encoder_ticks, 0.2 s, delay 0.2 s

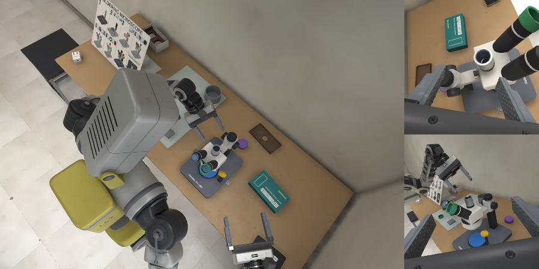R joints 122 140 -113 122 -29 73 -77, 253 -348 360, 55 83 -7, 83 -56 -1, 110. L joints 51 20 -44 115 -110 86 -45, 398 -41 301, 12 -67 -73, -86 30 -42, 73. Torso joints 455. Base. Camera 45 -296 1170, 33 28 -90, 75 -65 7
3434,3646,757,3435,1718,2878,1172,110,2632,2277,1544,3362,792,3022,1536,73,455,0,0,2048

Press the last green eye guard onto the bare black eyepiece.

3434,3646,757,3435,1718,2878,1172,110,2511,2366,1601,3291,764,2897,1512,73,455,0,0,2048
